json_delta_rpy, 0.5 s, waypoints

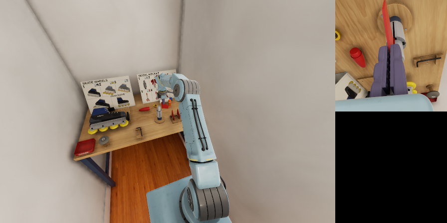R 713 -42 188, -1 -2 -100, -100 4 1, 2. Camera 19 158 743, 70 -24 -67, -32 -95 0

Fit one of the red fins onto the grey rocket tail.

{"arm": {"position": {"x": -0.1, "y": 6.7, "z": -6.2}, "rotation": {"roll": 0.6, "pitch": 0.2, "yaw": 2.3}, "grip": 0.00}}
